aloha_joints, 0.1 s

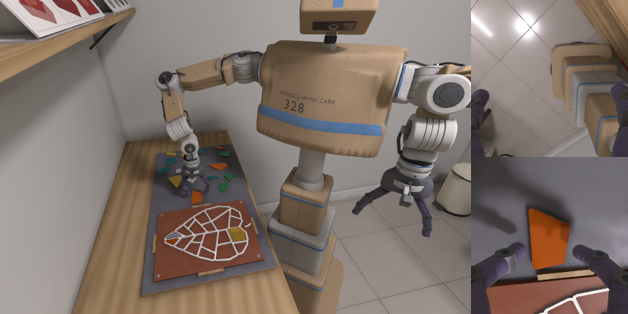R joints 68 67 -107 113 -58 -22 10, 251 -399 51, 0 0 -100, -52 86 0, 50, tips 0 -33 146, 0 33 147. L joints 119 40 -111 125 -76 16 -97, 324 261 284, 0 0 -100, 0 -100 0, 126, tips 0 75 146, 0 -74 147. Torso joints 627. Base. Camera 868 157 753, -72 -42 -55, -49 87 -3
[2.071, 0.690, -1.937, 2.178, -1.321, 0.288, -1.685, 1.00, 0.000, 0.075, 0.146, 0.000, -0.074, 0.147, 1.192, 1.167, -1.863, 1.973, -1.017, -0.381, 0.179, 0.39, 0.000, -0.033, 0.146, 0.000, 0.033, 0.147, 0.627, 0.000, 0.000, 0.000]

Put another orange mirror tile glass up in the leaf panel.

[2.071, 0.690, -1.937, 2.178, -1.321, 0.288, -1.685, 1.00, 0.000, 0.075, 0.146, 0.000, -0.074, 0.147, 1.180, 1.157, -1.865, 1.957, -1.003, -0.384, 0.170, 0.35, 0.000, -0.028, 0.146, 0.000, 0.028, 0.147, 0.627, 0.000, 0.000, 0.000]
